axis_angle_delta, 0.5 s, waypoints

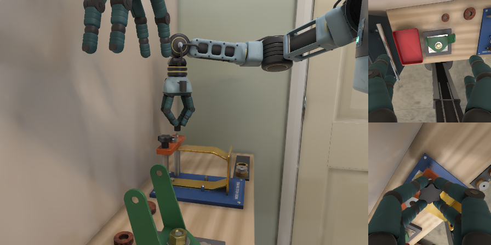R 537 -275 191, 0 0 -100, -71 -71 0, 7, tips 20 -9 132, 19 14 130, -19 13 133, -19 -11 130. L 428 142 379, 0 0 -100, 0 -100 0, 112, tips 19 66 131, 19 -66 131, -19 -66 131, -19 66 131. Base. Camera 227 471 349, 35 -91 -20, -93 -36 1

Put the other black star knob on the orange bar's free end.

right position: 0.0 0.0 -1.1; rotation: -0.42 -0.10 -0.90 0.7; gripper: 0.1; thumb: -0.2 1.3 -0.6; index: 0.0 -1.4 -0.5; middle: 0.0 -2.1 -1.0; ring: 0.0 1.3 -0.6
left position: 0.0 0.0 0.0; rotation: -0.34 -0.94 -0.04 0.1
base: 0.0 0.0 0.0
